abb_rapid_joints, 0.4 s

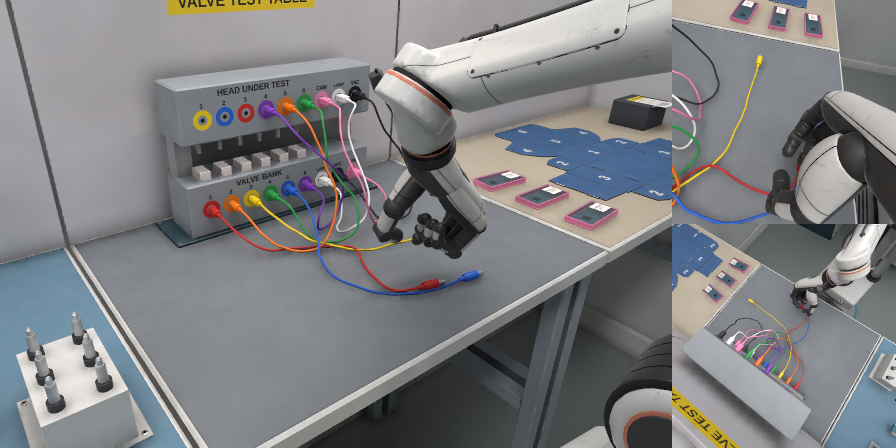R joints -14 -17 128 -50 75 111, 481 9 917, 37 23 -90, -11 -95 -29, 9, tips 24 45 155, 25 89 157, 9 62 105, -14 57 94, -31 55 84. Torso joints 357. Base. Camera -83 460 1312, 77 -45 -45, -50 -87 1
MoveAbsJ [-14.2,-16.9,128.4,-50.0,74.8,110.9], vmax, fine, tool0;
g_MoveTo 8.9;
Set_thumb [24.3,45.1,155.0];
Set_index [24.9,88.6,156.8];
Set_middle [9.2,61.9,105.2];
Set_ring [-13.7,57.3,94.1];
Set_little [-30.5,55.2,84.3];
Set_torso [357.3];
Set_base [0.0,0.0,0.0];

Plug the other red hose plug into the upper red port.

MoveAbsJ [-24.9,-4.1,119.8,-61.1,98.9,139.3], vmax, fine, tool0;
g_MoveTo 8.5;
Set_thumb [24.3,44.8,155.0];
Set_index [24.9,88.1,156.6];
Set_middle [9.1,62.1,105.4];
Set_ring [-13.7,57.3,94.3];
Set_little [-30.3,55.1,84.3];
Set_base [0.1,0.0,0.0];
